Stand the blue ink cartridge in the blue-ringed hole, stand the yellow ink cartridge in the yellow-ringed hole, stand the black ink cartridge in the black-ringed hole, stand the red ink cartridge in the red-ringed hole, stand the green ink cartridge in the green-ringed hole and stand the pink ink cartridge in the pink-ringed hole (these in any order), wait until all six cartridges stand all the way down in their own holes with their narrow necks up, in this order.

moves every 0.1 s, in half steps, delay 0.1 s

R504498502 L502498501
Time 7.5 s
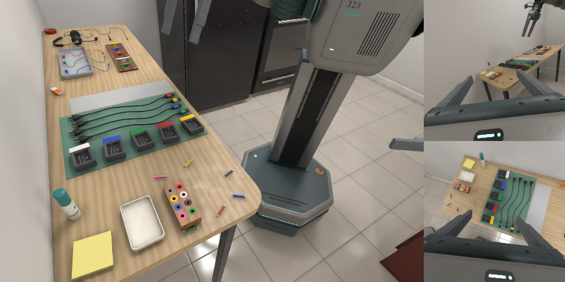C544 R478558413474590465437511576128e477510518 L595576316401507514514508599128e714611360

R502498501
R501500498501500498500
R501506494500500496500
R501512489500500491500e483522480
R500518482501502489500e475530474 L504498502
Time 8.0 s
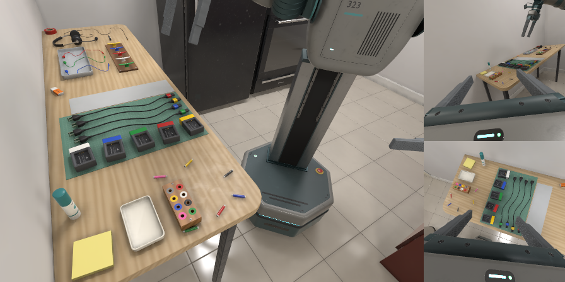C544 R478559412476591466437512577128e476511517 L594576316401507514514508599128e714611360

R499524475501502485500e469540464
R499532468503502481500e466542453
R502538461505500478500e461550449
R504544453506500476500e459554436
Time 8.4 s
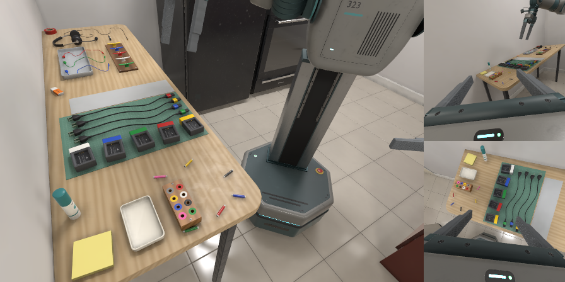C544 R478564406486593467439518577128e470518510 L595576316401507514514508599128e714611360

R509548448507500474500e459558427
R514554442509500473500e459558418
R519558436510498471500e460562407
R524562431513496471500
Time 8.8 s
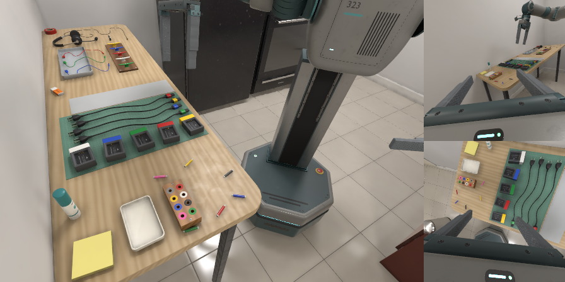C544 R479573396502596472442524578128e463528497 L595576316401507514514508599128e714611360

R530564428515494472500
R538564425518494473500e472560380
R546564424520492474500e477556374
R551562423521492477500e486550369
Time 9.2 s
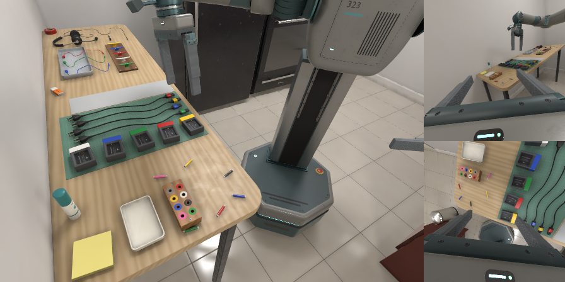C544 R485585383520597483444525579128e459538477 L595576316401507514514508599128e715611360

R554560425522490480500e493542368
R558556426524490483500e501540368
R561552430524488488500e508530367
R563548434523488490500e515528370
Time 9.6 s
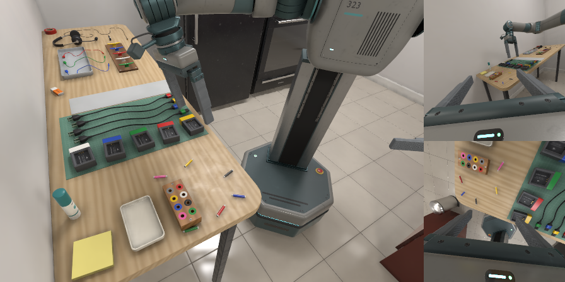C544 R494596370531595499442520579128e458545454 L595576316401507514514508599128e715611360

R563542438522488491500e521518371
R561536443522490493500e525514380
R558532449520490497500e529508387
R553526453519490498500e532502395
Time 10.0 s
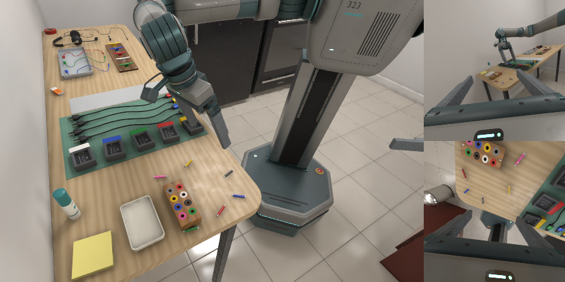C544 R505603360535593514437513577128e462548434 L595576316401507514514508599128e715611360

R550522460518490500500e532502406
R542518466514492503500e532500415
R537514472513492502500e530500428
R532510476510494503500e528496438
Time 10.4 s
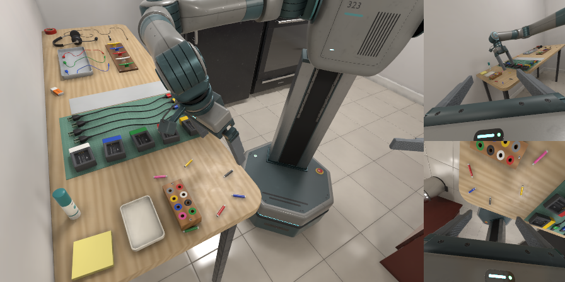C544 R512607353534591525433505574128e468548419 L595576316401507514514508599128e715611360

R525508481508496502500e524498449 L501498503
R521504486507496504500e520498461
R512502490e515498472
R508500497
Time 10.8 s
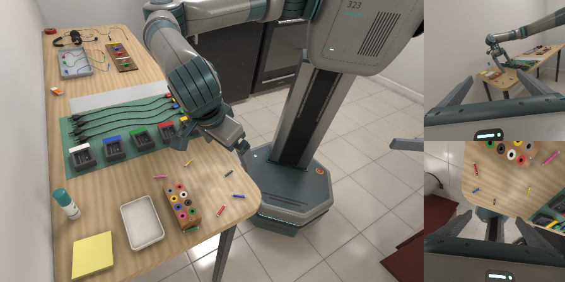C544 R516608350532590530431500572128e471547412 L595576316401507514514508599128e715611360

hold
hold
hold
hold
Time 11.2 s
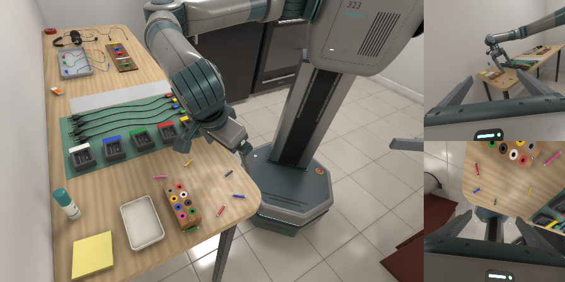C544 R516608350532590530431500572128e471547412 L595576316401507514514508599128e715611360

R502498501
hold
R504496502
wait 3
R501520503500500500460
R501542503500500500460
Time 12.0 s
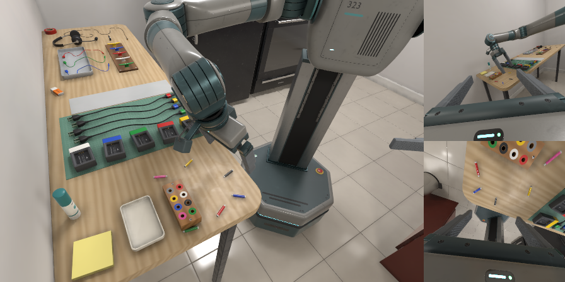C544 R516608350532590530431500572128e471547412 L595576316401507514514508599128e715611360

R503560504500500500460
R503562504500500500460
R503554504500500500460
R503540504500500500460
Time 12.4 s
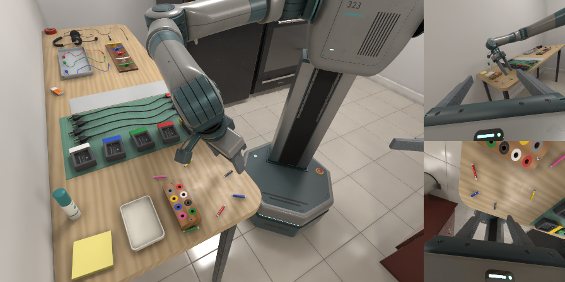C544 R516618351532590531431500572048e472552412 L595576316401507514514508599128e715611360

R502522501500500500468
R501510503
hold
hold
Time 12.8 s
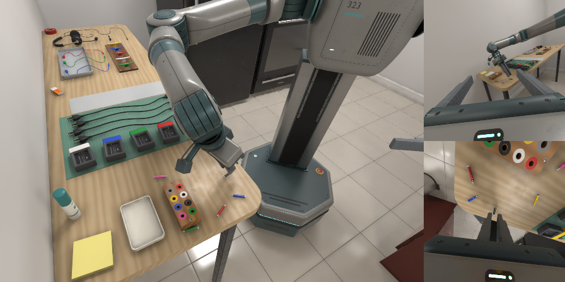C544 R516622351532590531431500572016e472554412 L595576316401507514514508599128e715611360

hold
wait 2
R500506500
R501514498
R501522498497502501500
